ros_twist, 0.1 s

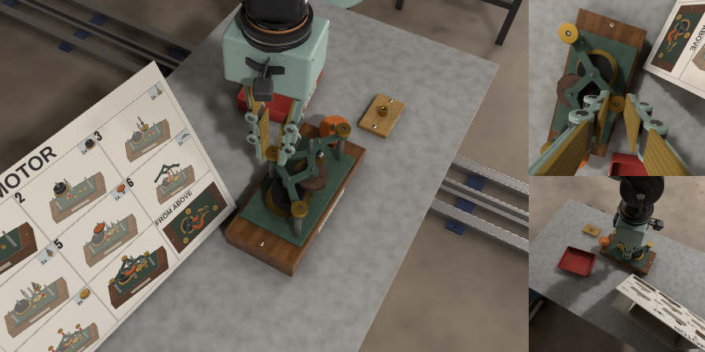R 826 305 143, 0 0 -100, 17 -99 0, 24. Camera 1309 573 834, -50 -30 -81, -51 86 0

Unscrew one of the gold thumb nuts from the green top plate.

twist: {linear: {x: 0.000, y: 0.000, z: 0.000}, angular: {x: 0.00, y: 0.00, z: 1.49}}
gripper: {position: 0.015}
